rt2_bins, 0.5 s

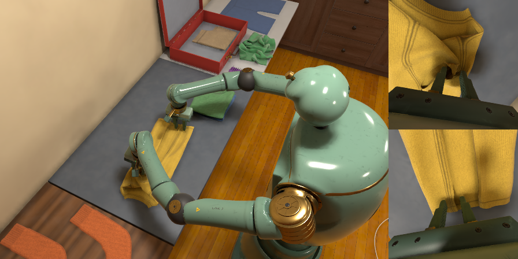R 611 -142 806, -3 0 -100, 99 13 -3, 29. L 652 142 816, 19 2 -98, 98 11 19, 30. Base. Camera 181 622 1862, 27 -57 -78, -90 -44 1

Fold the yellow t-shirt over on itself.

0 142 129 131 131 106 128 187 143 132 133 130 110 128 186 128 128 128
